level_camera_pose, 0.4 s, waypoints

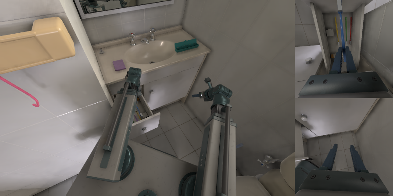R 349 650 485, -8 83 55, 99 0 15, 42. L -95 687 467, -11 99 -10, -88 -14 -46, 10. Camera 1344, 0 81 58, 100 0 0
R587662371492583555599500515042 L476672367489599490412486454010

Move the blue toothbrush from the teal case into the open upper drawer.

R587665371 L476674367489599490412486454000
